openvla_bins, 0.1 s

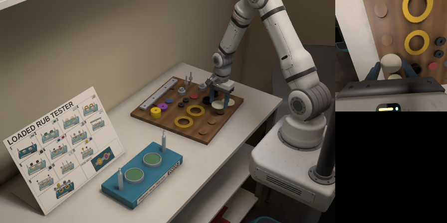R 225 -39 1965, -1 81 59, -81 -36 47, 61. Base. Camera 1203, 1 -81 -58

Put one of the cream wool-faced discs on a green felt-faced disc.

116 132 114 128 128 128 121 128 128 128
